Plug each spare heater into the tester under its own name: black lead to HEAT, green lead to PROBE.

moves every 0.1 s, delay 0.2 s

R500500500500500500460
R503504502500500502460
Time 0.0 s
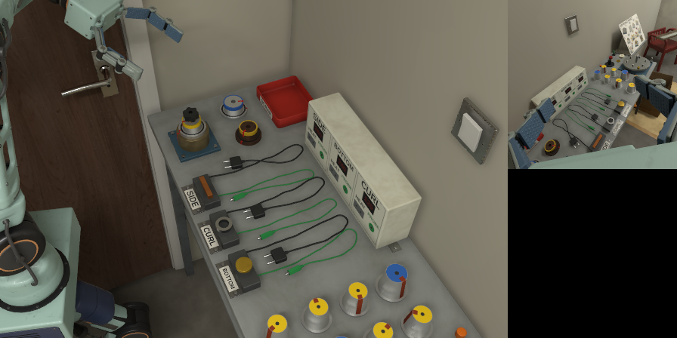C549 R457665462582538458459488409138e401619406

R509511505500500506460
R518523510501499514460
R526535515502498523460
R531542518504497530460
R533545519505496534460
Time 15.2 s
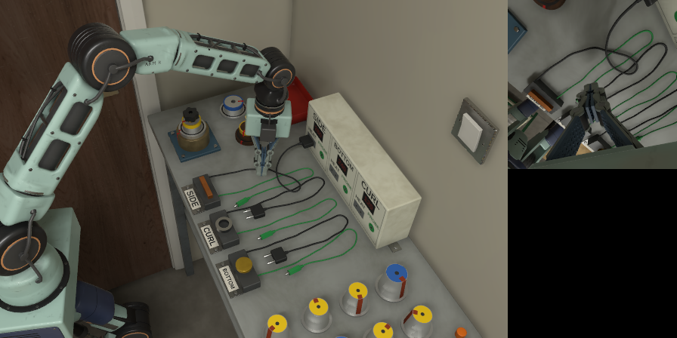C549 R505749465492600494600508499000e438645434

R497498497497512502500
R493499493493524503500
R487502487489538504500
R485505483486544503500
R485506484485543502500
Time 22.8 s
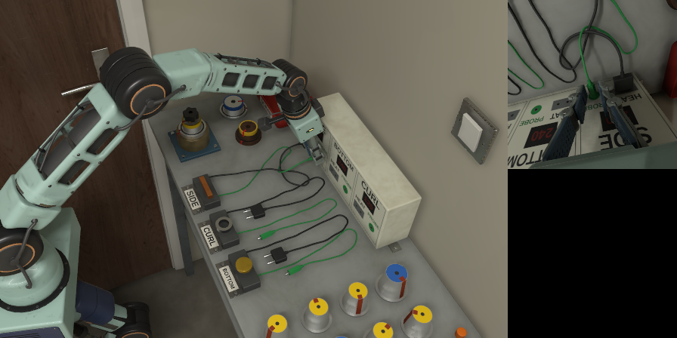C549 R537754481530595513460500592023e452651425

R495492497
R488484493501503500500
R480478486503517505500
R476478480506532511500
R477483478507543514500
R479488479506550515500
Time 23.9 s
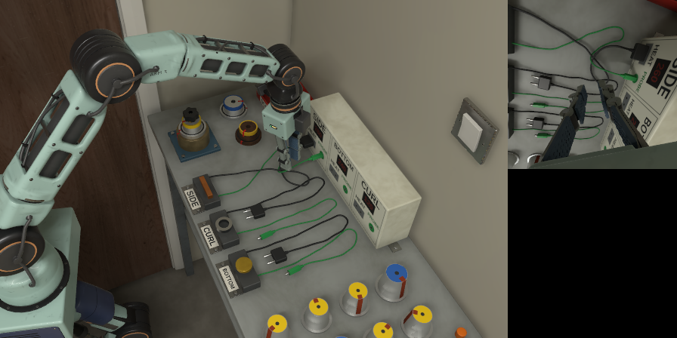C549 R520742465508600505568491573023e442641423

R487503482493554511500
R488504483491554509500
R487506484489554508500
R488508485487553508500
R488510485485553507500
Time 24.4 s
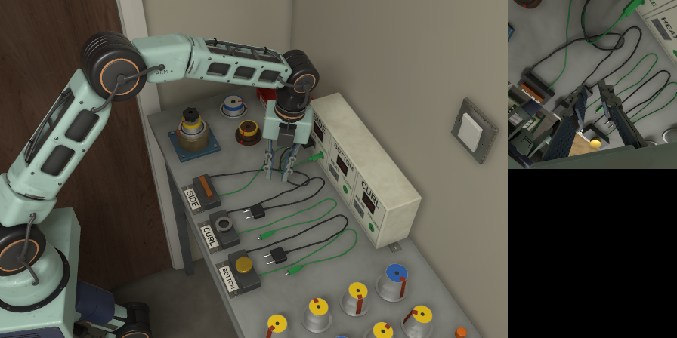C549 R513743456488599496597511479023e443645429

R490512487484549505500
R491513490485542504500
R494512493489529503500
R497510496493516502500
R499505499497507501500
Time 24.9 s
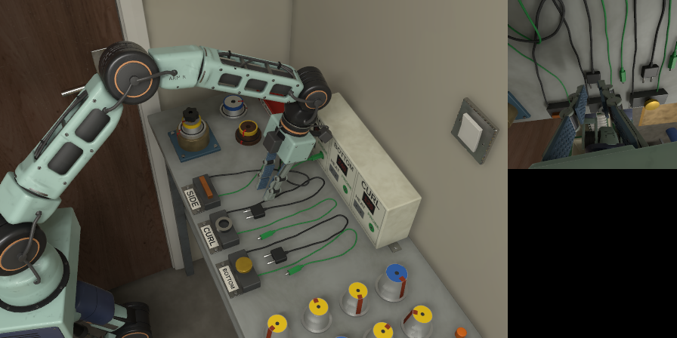C549 R507749449470595489543503410023e447654436

R500502500499502500500
R500500499
hold
R500501500500500500518
R499506500
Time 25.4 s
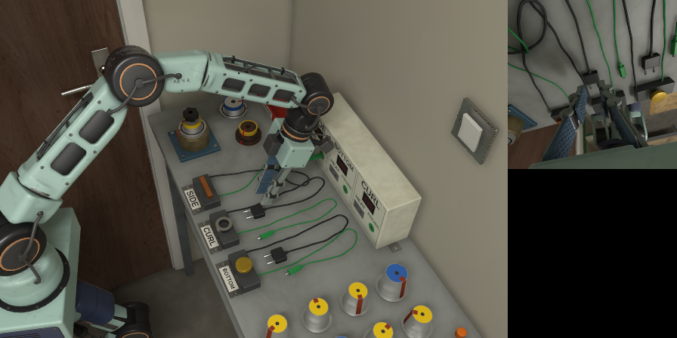C549 R506751448468594488534500406023e449657437

R497511499
R496516499
R496519498
R497519499e499508508
R497516499e499508509
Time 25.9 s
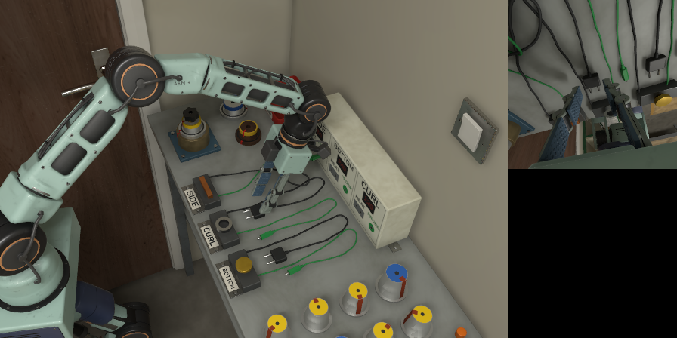C549 R505756448467594488534500406041e449658438

R498511499
R500506499
R500503500
hold
hold
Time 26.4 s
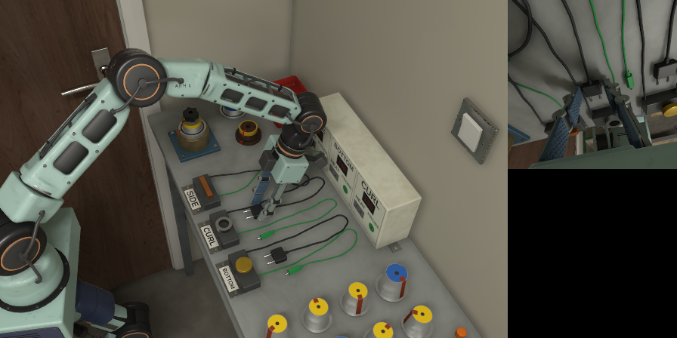C549 R504762448467594488534500406041e449661440

R500501500500500500460
R500501500500500500460
R500501499500500500461
R500501499
hold
hold
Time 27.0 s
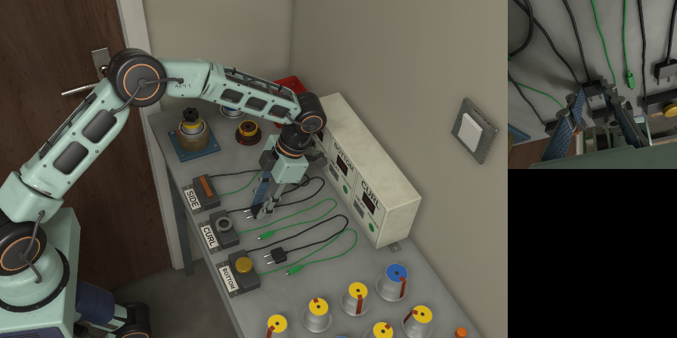C549 R504762448467594489534501406032e449661440

R501496499
R504487499
R509478498504490499500
R515474495511472497500
R519476493516457495500
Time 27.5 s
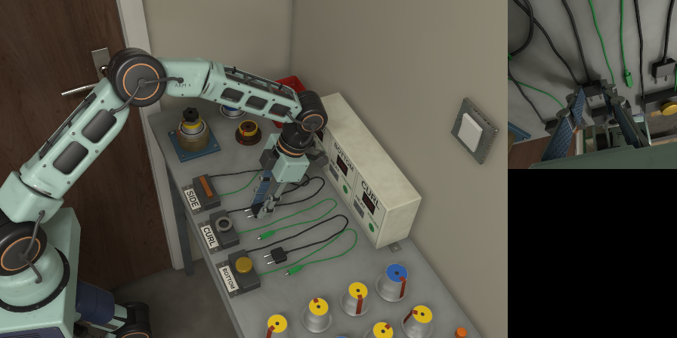C549 R505760447467594489534500406031e449660440

R520482492517451494500
R520488491515448493500
R520492490513446492500
R520495491511446492500
R520496491509446491500
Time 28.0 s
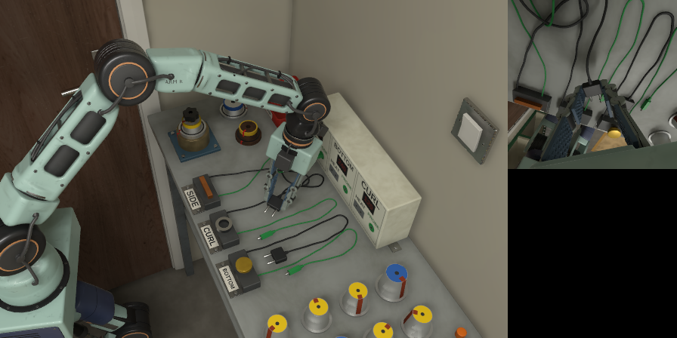C549 R514749443484599495590513458031e447649429

R521498491506446489500
R521499491504446488500
R522501492502445487500
R522502493500446487500
R523503494497447486500
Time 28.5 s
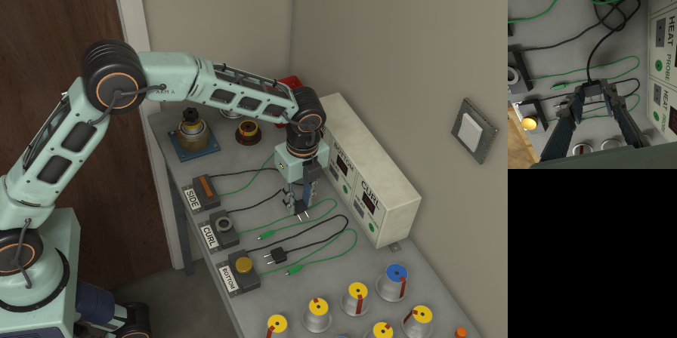C549 R526748438505600503582495557031e446641417

R525505495495447485500
R526506497493450485500
R527507499492455485500
R524508502494466488500
R519507503497481493500
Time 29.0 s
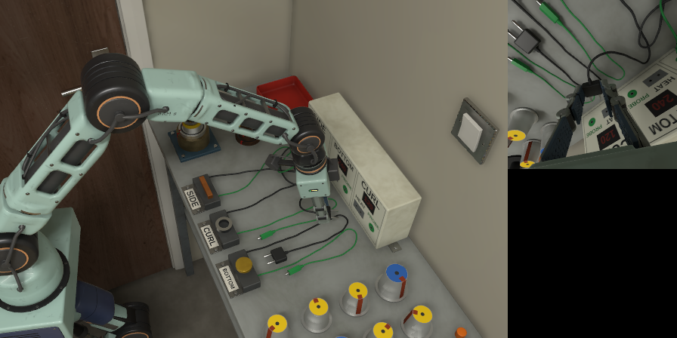C549 R539750435525596510494491599031e449640405

R512504503499493497500
R505502502
hold
hold
R502500500499500500500
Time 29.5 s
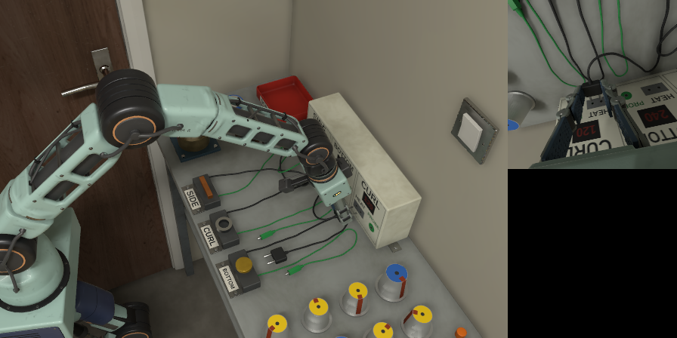C549 R548753436532594514461500592032e454644402

R505499501
R507500503
R507500503
R508500503
R509500504
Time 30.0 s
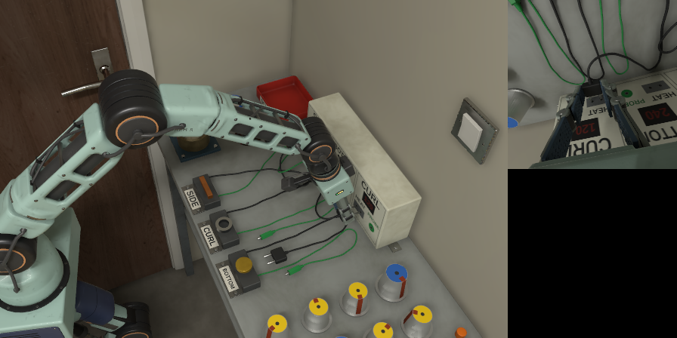C549 R550753437532594513461500592032e455645403

R511499504
R512499505501500498500
R513499505501500496500
R515499506502500495500
R518499507
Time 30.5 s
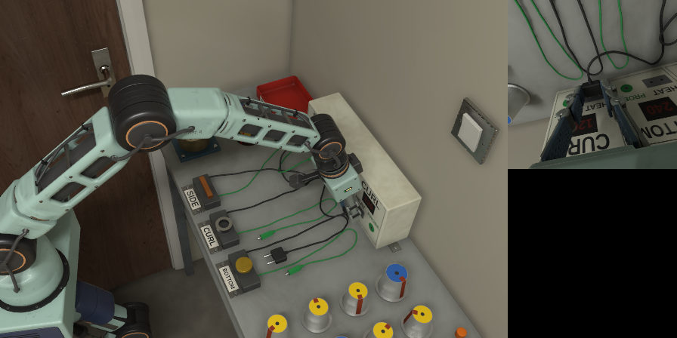C549 R553753438531594513461500592032e458648404

R520499508
hold
R518498508
hold
hold
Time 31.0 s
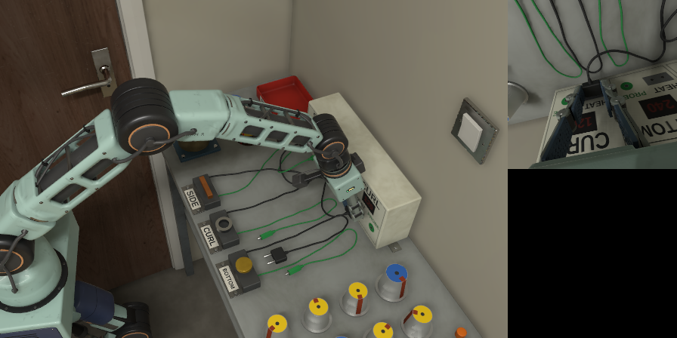C549 R555753439531594513461500592031e459650404

R511499505501500496500
R505500502501500497500
R501500500501500499500
R498500499500500500500
hold
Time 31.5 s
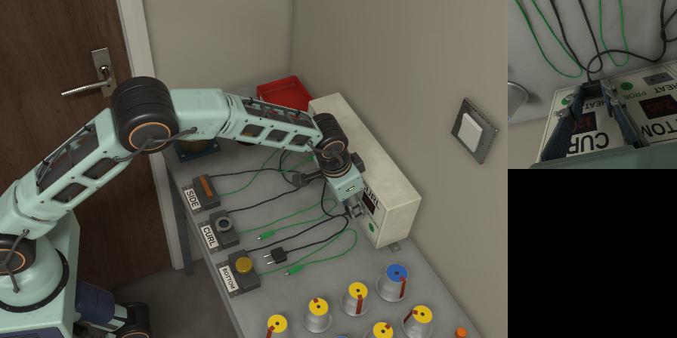C549 R555753439531594513461501592031e459649405

R498500499
hold
hold
R498500499500500500510
R498500499500500500509
hold
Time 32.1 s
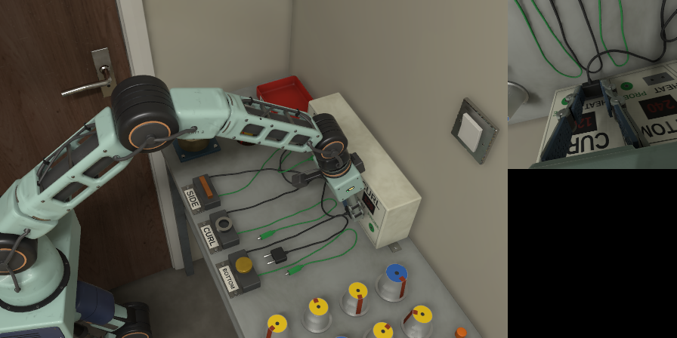C549 R555753439532594513461501592031e458649404

hold
hold
hold
R494493498
R487485496500503501500
R477479494503515505500
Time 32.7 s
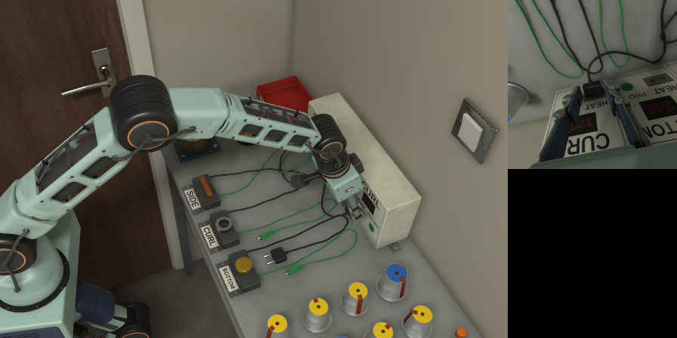C549 R554753438531594513461501592041e458649404

R470479493506529510500
R468483493506541513500
R471489495506547515500
R474494497505551515500
R475496497502552514500
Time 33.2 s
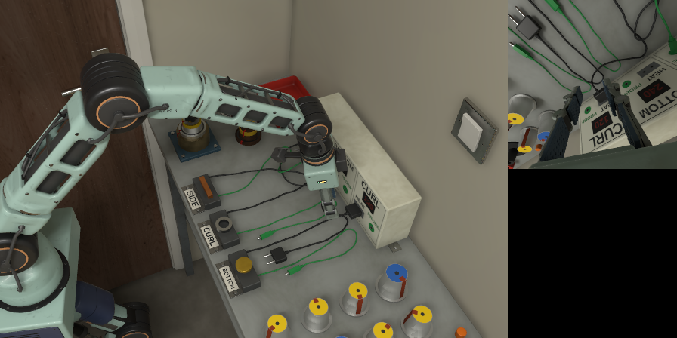C549 R540743435522597508509490599041e448640406

R476499498500551512500
R478501498498551511500
R478502497496552511500
R478504498494552510500
R480505498492552508500
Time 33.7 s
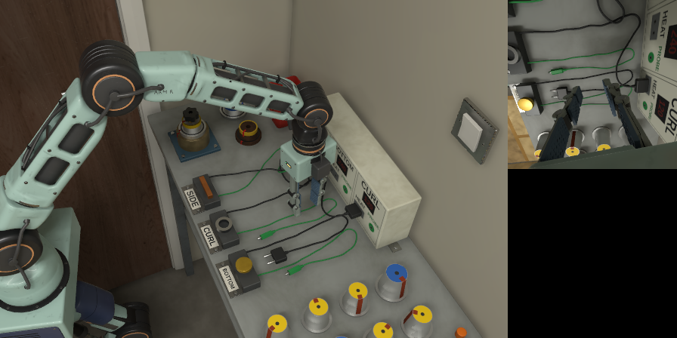C549 R526742434502600499588499547041e446640416

R480507498490552507500
R481508499488552506500
R482510498486551505500
R485512498485546504500
R487514498485541503500
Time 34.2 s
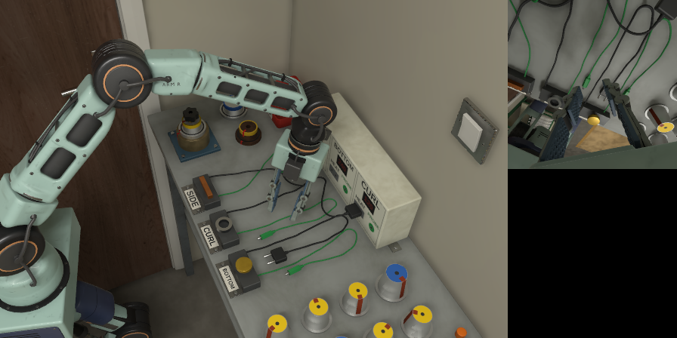C549 R515745433481598490586511451041e447647426

R491513499489528502500
R494510499494515501500
R497505499498507500500
hold
hold
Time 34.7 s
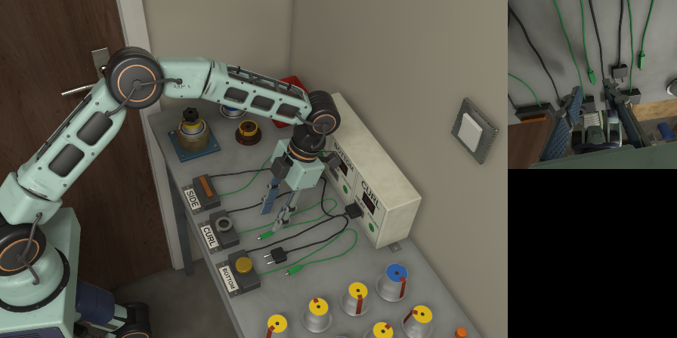C549 R510751432470594484547501412041e450655433

R500506499500499500483
R499512498
R497517498499499500500
R497519498
R497519499
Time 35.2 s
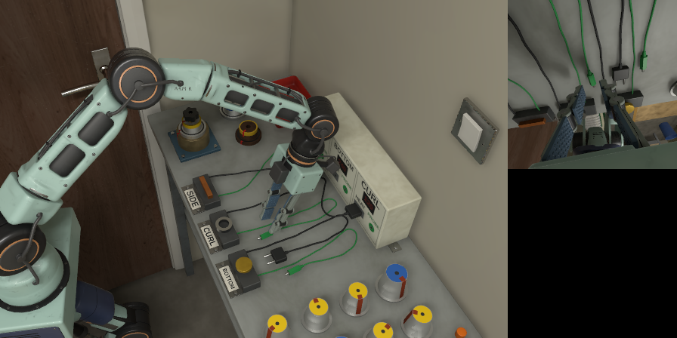C549 R510755432470594484547500412024e450656434

R498516499
R499510499
R499506499
hold
hold
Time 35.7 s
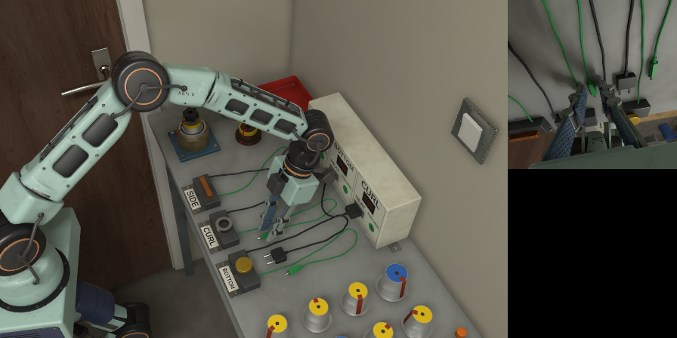C549 R509763431470594483548500412024e451659435

hold
R500500500500500500476
hold
hold
hold
hold
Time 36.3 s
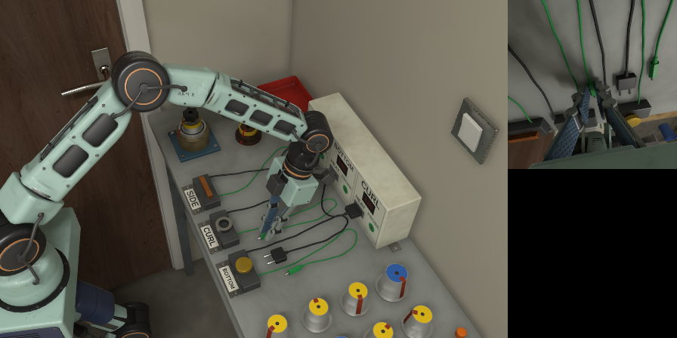C549 R508763431470594483548500412013e451659435

hold
R501495500
R504487500
R509479499504490499500
R516474497511473499500
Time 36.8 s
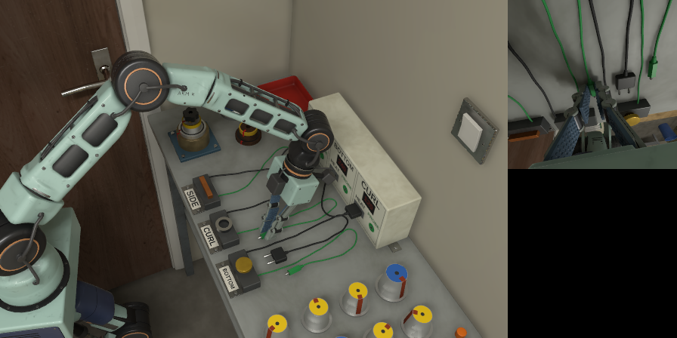C549 R509762431470594483548500412012e451659435

R521475495515460498500
R523481494515453497500
R522488494514450495500
R522492494513449494500
R522494494511449494500
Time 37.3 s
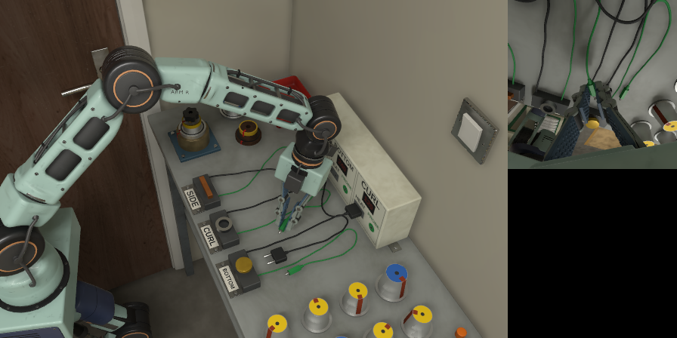C549 R519750429483598489591511459012e450650426

R523496494508448493500
R523498494506447491500
R523500494505448490500
R525501494503448489500
R525502495500448489500
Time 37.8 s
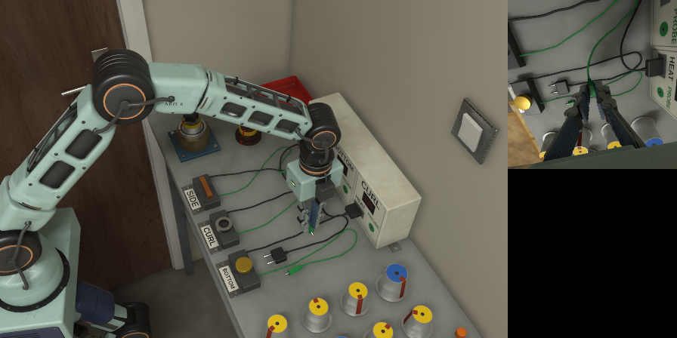C549 R531748425504600499584498554012e450643414

R526503497498448488500
R527505498496449486500
R528507499495452486500
R529508501494456486500
R526507503495467489500
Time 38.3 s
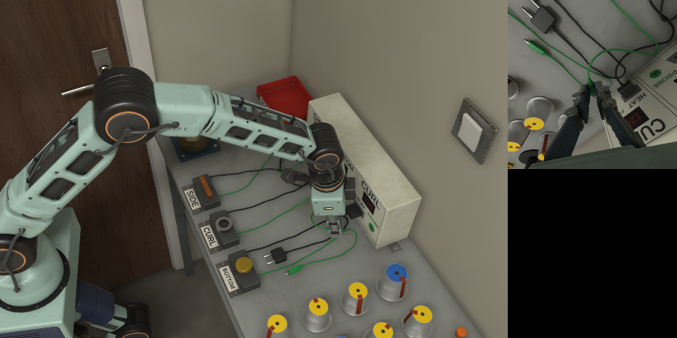C549 R545750423523597508501491600012e453643402

R519506504497482494500
R512504503498494497500
R505503502
hold
hold
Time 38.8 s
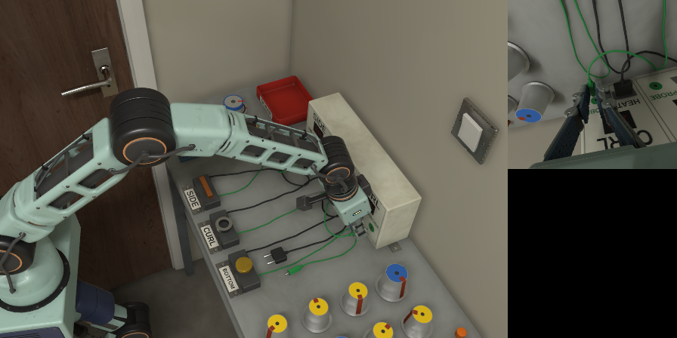C549 R556753424531594513461501592012e459648396

R501500500501500500500
R503499501
R505499502
R506500502
R508500503
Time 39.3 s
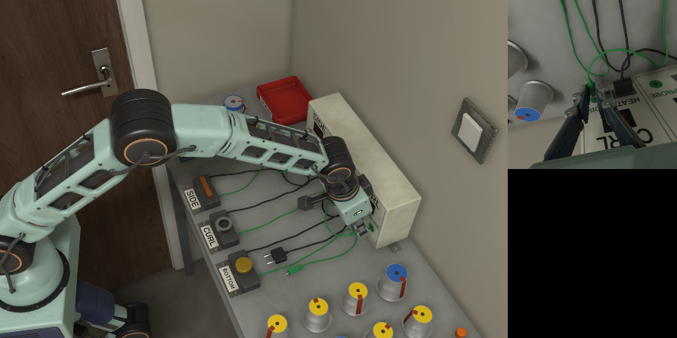C549 R557753425531594513461500592012e459648396

R510500504501500499500
R512499505501500498500
R514498506501500496500
R513498506
hold
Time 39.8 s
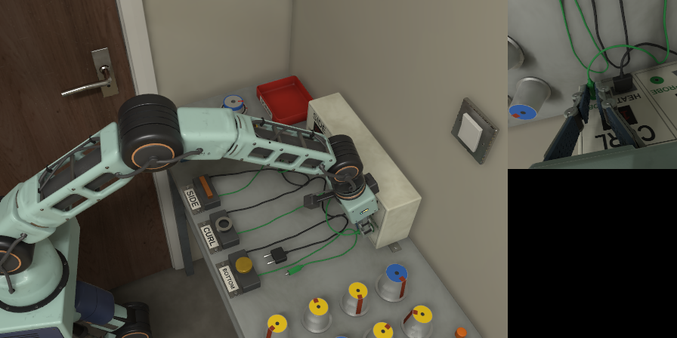C549 R559753426530594513461499592012e461651397

R509498504
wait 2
R506499502501500498500
R503500501500500499500
R500500500
R499500500500500500500
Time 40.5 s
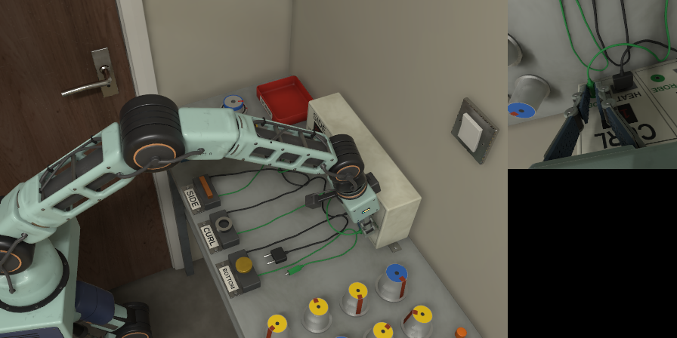C549 R560753426531594513461500592012e462652397

hold
hold
hold
hold
R499500499500500500511
hold
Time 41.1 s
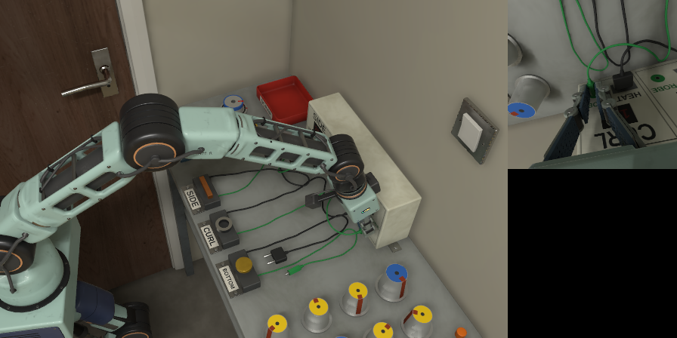C549 R560753426531594513461500592012e462651397

hold
hold
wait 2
R494492498
R486484496501502501500
R477478493503516505500
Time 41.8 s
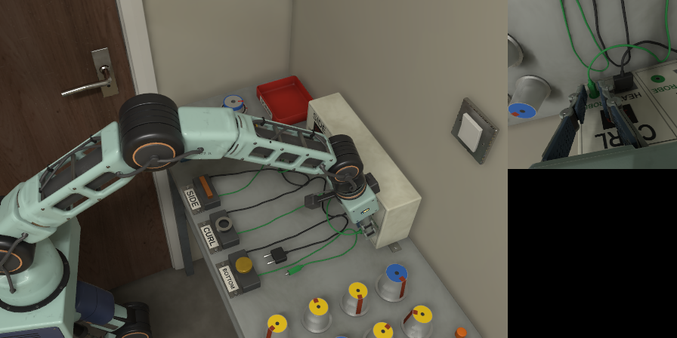C549 R560753426531594513461500592023e461651397

R471479492506531511500
R470483494507542514500
R472489494506549516500
R474494495504553516500
R476497496503553515500
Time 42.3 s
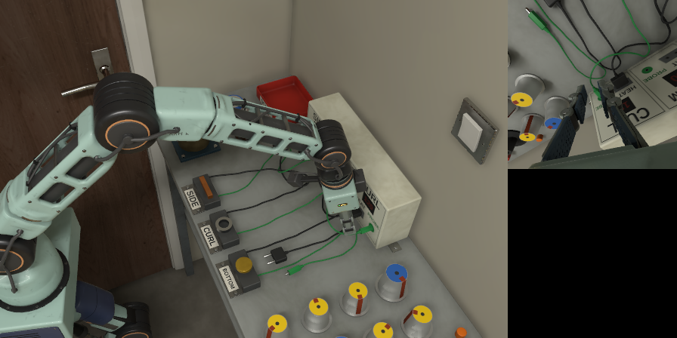C549 R548743423524597510501490599023e453642399

R477499496501553513500
R478500496498553512500
R479502497495553512500
R480503498494553511500
R481504498492553509500
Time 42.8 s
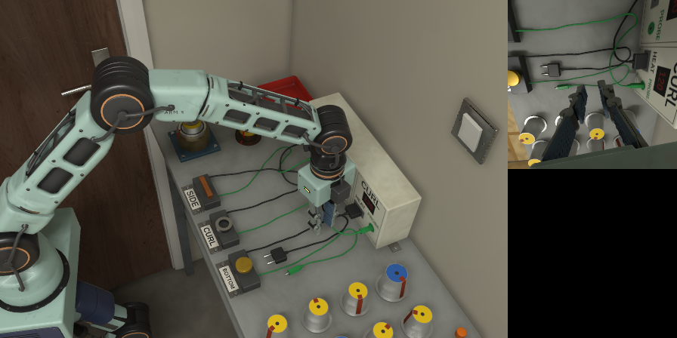C549 R534741420503600501586497551023e451643409

R481506497489554508500
R482508497487553508500
R483510498485552507500
R484512498484549505500
R487513498485542504500
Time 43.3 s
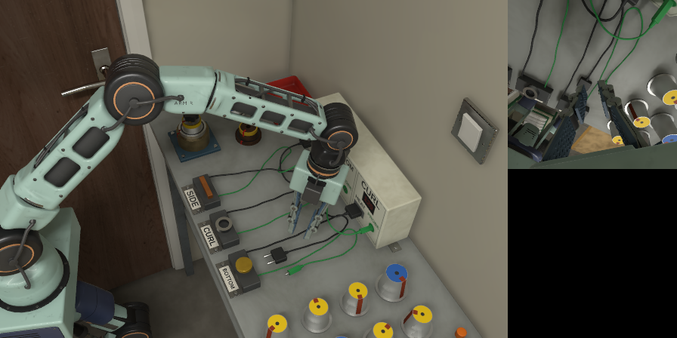C549 R524744419482598493588513454023e453649419

R491512498489529503500
R495511499493516501500
R498506500497507500500
hold
hold
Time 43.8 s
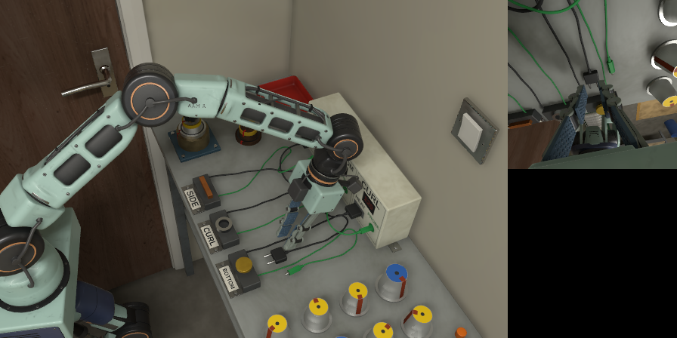C549 R518751418468594487539501408023e457658426

hold
R498506500499499500518
R497512499
R496517499
R496519498
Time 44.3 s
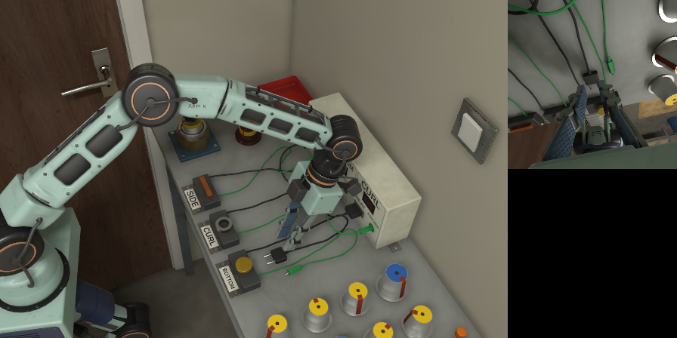C549 R517752418468594487538500408026e457658426

R496519498
R498515499
R498510500
R499506500
R500503500
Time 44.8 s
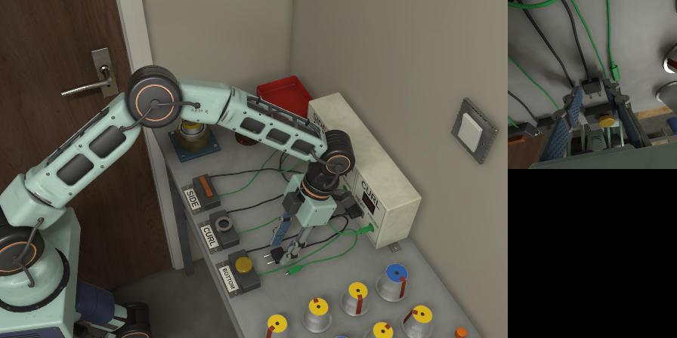C549 R515761417468594486539500408041e458661428

R500501500
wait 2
R500501500500500500460
R500501500500500500460
R500500500500500501460
hold
